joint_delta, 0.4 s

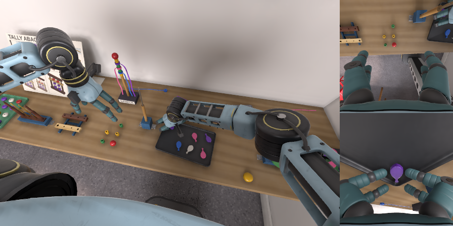R joints 72 -6 -112 60 -109 50 129, 492 112 4, 24 19 -95, -63 78 0, 30, tips 19 -23 109, 19 23 108, -19 23 109, -19 -23 109. L joints 32 87 -27 132 -88 96 -47, 347 324 243, 0 0 -100, 0 -100 0, 112, tips 19 66 131, 19 -66 131, -19 -66 131, -19 66 131. Torso joints 735. Base. Camera 123 20 645, 56 14 -82, 24 -97 0

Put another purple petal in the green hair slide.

R498500499499499497501491t500505500i500496501m500495500r500505500 L500499500499500501499500 B500500500
